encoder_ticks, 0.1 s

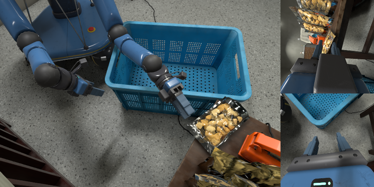R joints -27 50 64 34 -108 88, 576 169 374, -19 49 -85, 77 61 18, 60. L joints 21 33 80 -1 -32 -85, 781 493 442, 92 37 -16, -12 -12 -99, 32. Torso joints 10. Camera 1017 312 1042, -50 5 -87, 17 98 -4
1741,2613,2782,2429,825,3048,60,2292,2419,2959,2037,1687,1077,32,10

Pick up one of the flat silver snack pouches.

1741,2613,2782,2430,825,3048,60,2290,2412,2946,2018,1706,1053,32,10
